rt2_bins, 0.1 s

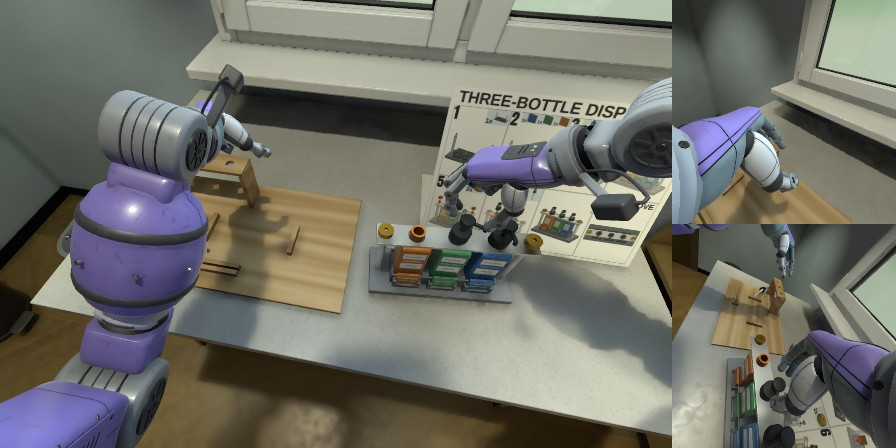R 437 -185 206, -1 -1 -100, 61 79 -2, 38, tips 15 20 124, 24 73 125, 6 73 125, -10 40 66. L 538 157 245, 45 -44 -78, -71 -71 0, 27, tips 15 -18 124, 15 -76 126, 7 -44 74, -10 -40 66. Base. Head 3 54. Camera 148 4 572, 58 3 -81, 5 -100 0

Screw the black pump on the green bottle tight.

0 128 128 128 128 129 159 155 128 128 128 128 128 128 128 128 128 128 128 128 128 128 128 128 128 128 185 128 128 128 128 128 128 128 128 128 128 128 128 128 128 128 128 128
